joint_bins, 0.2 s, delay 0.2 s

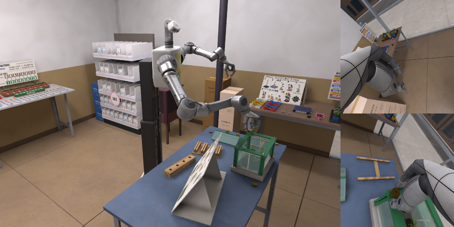R joints 30 52 -41 104 43 -58 23, 653 -285 186, -1 -2 -100, 91 42 -2, 18, tips 15 27 134, 17 75 136, 6 46 79, -11 44 71. L joints 5 94 -14 133 53 -62 67, 522 457 385, 0 0 -100, -98 -19 0, 18, tips 16 -34 134, 26 -68 135, 7 -68 135, -11 -44 71. Torso joints 899. Base. Camera 441 -1721 851, -20 91 -37, 98 21 -2

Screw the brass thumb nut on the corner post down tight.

148 126 123 100 197 107 23 42 128 128 128 128 128 128 128 128 128 128 128 128 128 128 128 128 128 128 128 44 128 128 128 128 128 128 128 128 128 128 128 128 128 128 128 128
